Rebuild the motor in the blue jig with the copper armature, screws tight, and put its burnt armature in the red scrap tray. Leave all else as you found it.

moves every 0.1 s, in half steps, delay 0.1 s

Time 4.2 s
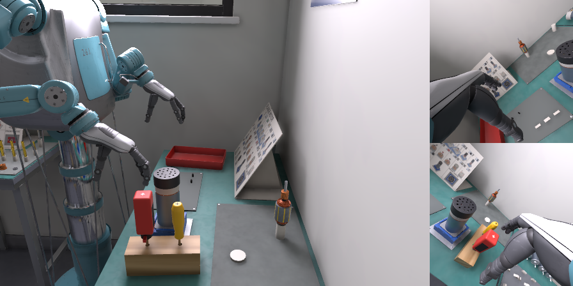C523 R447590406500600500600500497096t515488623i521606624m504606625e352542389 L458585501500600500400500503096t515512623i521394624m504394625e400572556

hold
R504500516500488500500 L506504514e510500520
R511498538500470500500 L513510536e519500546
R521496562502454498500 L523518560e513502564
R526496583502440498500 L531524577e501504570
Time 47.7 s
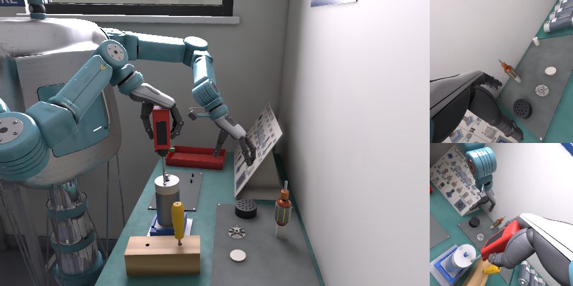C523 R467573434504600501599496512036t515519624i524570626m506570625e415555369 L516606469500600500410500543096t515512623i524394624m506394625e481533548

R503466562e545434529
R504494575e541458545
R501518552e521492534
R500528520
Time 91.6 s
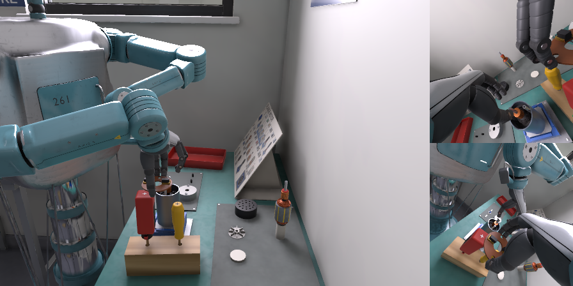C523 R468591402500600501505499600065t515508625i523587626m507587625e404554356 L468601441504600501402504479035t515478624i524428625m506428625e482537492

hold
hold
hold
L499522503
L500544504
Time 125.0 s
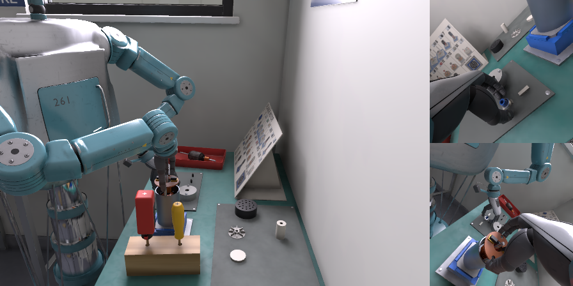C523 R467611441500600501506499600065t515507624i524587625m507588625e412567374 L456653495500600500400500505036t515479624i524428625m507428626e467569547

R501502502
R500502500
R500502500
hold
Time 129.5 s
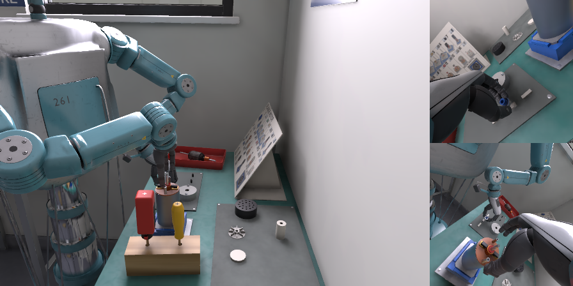C523 R467605440501600501506499600078t515500624i524593625m507594625e412565373 L456647494500600500400500505015t515470624i524439625m507440625e468567548

R492440451 L530422452e526474480
R487448423 L533420445e528474473
R481456410503498501500 L531420441e528474464
R478464407503494501500 L529422440e529474457
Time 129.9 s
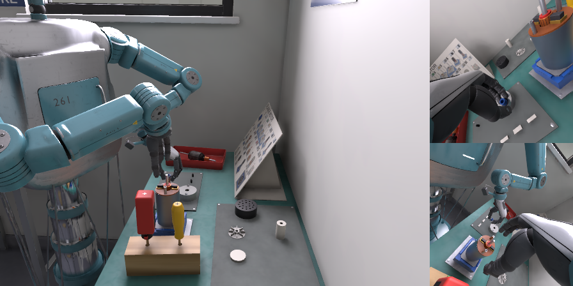C523 R465592428501600501506499600078t515500624i524593625m507594625e410560366 L462630483500600500400500505015t515470624i524439625m506441625e474561544

R473476412504488500500 L527422441e528476453
R473484422504486500500 L525422437e525476448
R477492442503488503500 L522422436e525472441
R484496463501492502500 L519426433
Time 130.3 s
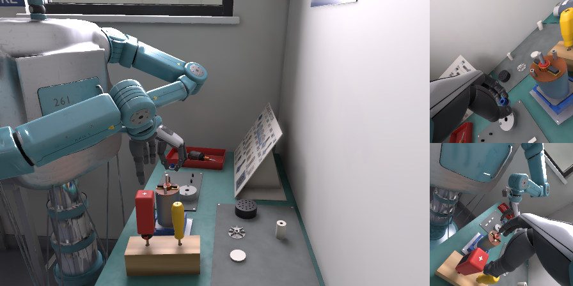C523 R459587411501600504498496600078t515500624i524593625m507594625e402557355 L468613470500600500400500505015t515470624i524439625m506441625e480556535

R493500483 L513438423e522466419
L505450415e521450402
L493470414e514446396
L486488421t501493498i499504499e502456403
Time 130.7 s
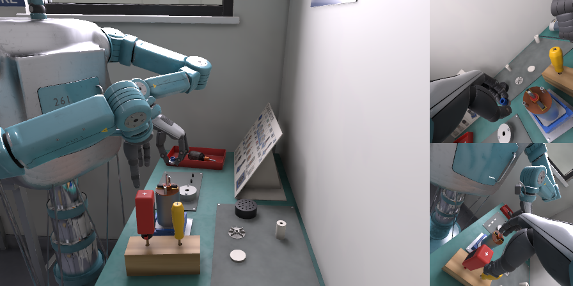C523 R458587408500600505495495600078t515500624i524593625m507594625e399556353 L470601453500600500400500505015t515470624i524439625m506441625e484548517

L487496440t501492498m500504499e497464427
L492500462t501491498i499505499m500505499e495474452
L497500482e499482478
Lt500494499i499504499m500503499
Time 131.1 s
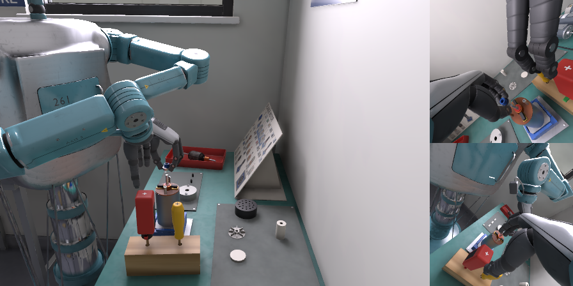C523 R458587408500600505495495600078t515500624i524593625m507594625e400556354 L468600442500600500400500505014t515469624i524439625m506441625e484540501

hold
hold
Li499503499
hold
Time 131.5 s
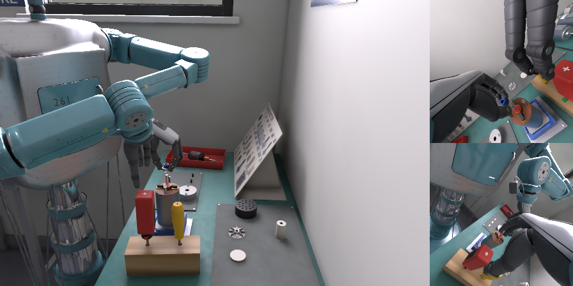C523 R458587408500600505495495600078t515500624i524593625m507594625e400556353 L467600441500600500400500505015t515470624i524439625m506441626e484539500

hold
R503520503503498501500t500504500i500497500m500497500 L501512502
R504542505i500499500m500499500 L501524502
R504562505t501508501i500497501m500497500 L501526502
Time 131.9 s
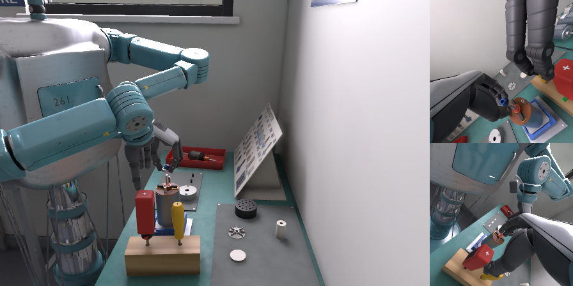C523 R458590408500600506495494600075t515502624i524591625m507592625e400557354 L468602441500600500400500505015t515470624i523439625m506441626e484539500

R506574504t500501500i500499500m500499500 L500520500
R503580503t500504500i500498500m500497500e495524513 L500518500
R501578502t500498500i500501500m500498500 L500520500
R500574500t500501500i500501500m500499500 L500524500
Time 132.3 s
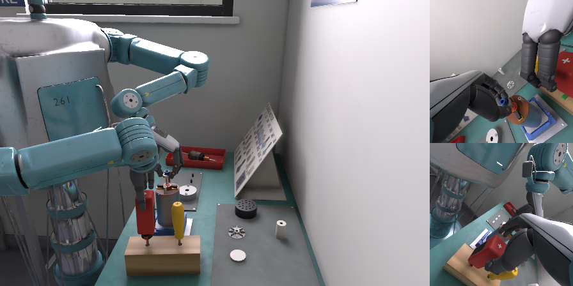C523 R459606409499600506495494600069t515506624i524590626m507590625e399562357 L468606442500600500400500505015t515470624i523439625m506441626e484542501

R498570501t500498500i500499500 L500526500
R500552500 L500522500
R500534500 L500516500
R500516500 L500510500
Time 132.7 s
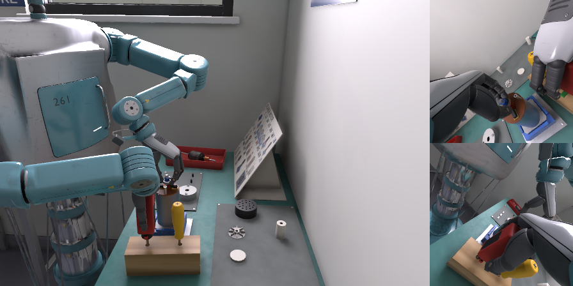C523 R459619409500600506495494600070t515505625i524589626m507589625e397567360 L468611442500600500400500505015t515470624i523439625m506441626e483545501

R500506500
hold
hold
L500500500
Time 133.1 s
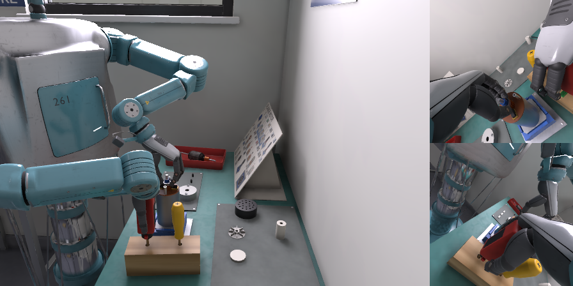C523 R459620409500600506495494600070t515505624i524589626m507589625e397568361 L468612442500600500400500505015t515470624i523439625m506441625e483546501

hold
Rt500505500i500497500m500495500 Lt500496499i500502499m500502499
Rt500510500i500491500m500489500 Lt500499500i500501500m500501500
Rt500511500i500489500m500488500 Lt500501500i500499500m500499500
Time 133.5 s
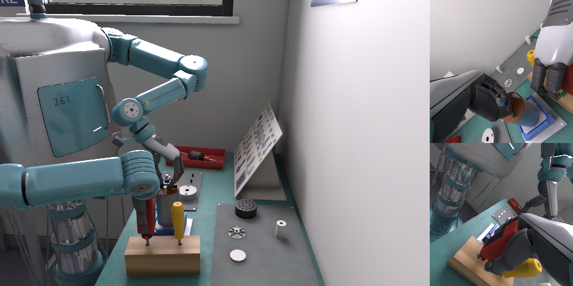C523 R459620409500600506495494600066t515507625i524587626m507587625e397568360 L468612442500600500400500505015t515470624i523439625m506441625e483546501

Rt500511500i500489500m500488500 Lt500502500i500498500m500498500
Rt500510500i500488500m500488500 Lt500502500i500497500m500497500
Rt500501500i500499500m500493500 Lt500503500i500497500m500497500
Rt501508499i500498499m500498499 Lt500507500i500492500m500489500
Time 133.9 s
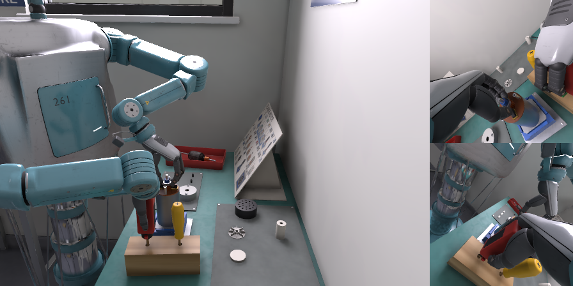C523 R459620409500600506495494600041t515517625i524573626m507572626e397568360 L468612442500600500400500505020t515472624i523436625m506439626e483546501

Rt502520495i499495498m499495497 Lt500512500i500487500m500485500
Rt503530492i499487497m499490495 Lt500517500i500483500m500481500
Rt502528492 Lt500519500i500482500m500482500
Rt503531490i499487497m500485495 Lt500519500i500482500m500482500
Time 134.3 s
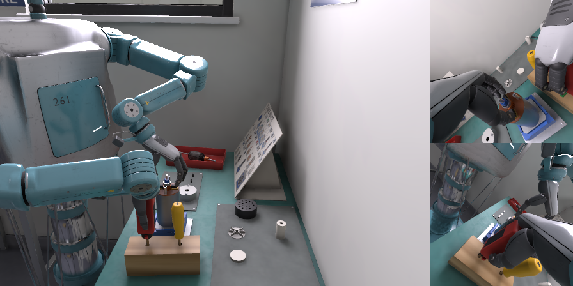C523 R459620409500600505495495600037t515519624i523571624m506571624e397568360 L468612441500600500400500505050t515486625i523421625m506421626e483546501

Rt503531491 Lt500515500i500485500m500485500
Lt500508500
hold
L500490500
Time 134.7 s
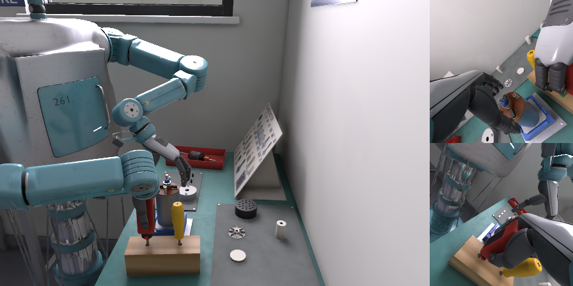C523 R459620409500600505495495600037t515519624i524570624m507571625e397568360 L468612441500600500400500505084t515503625i524404625m506404626e483546501

L500472500
L503458507
L509452520e512466519
R501494502 L522458541e516464543
